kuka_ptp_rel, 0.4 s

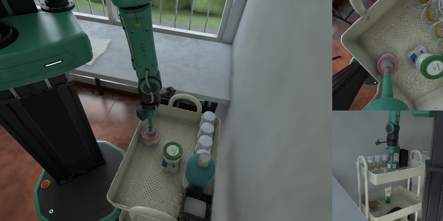R joints -66 51 38 84 0 8 145, 206 330 748, 0 0 -100, 98 19 0, 40. Torso joints 819. Camera 596 127 1388, -54 38 -75, 52 85 5

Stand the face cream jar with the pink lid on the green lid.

PTP_REL {A1 -0.05, A2 0.14, A3 -0.08, A4 -0.18, A5 -0.12, A6 0.16, A7 0.18}
GRIP(0.0)
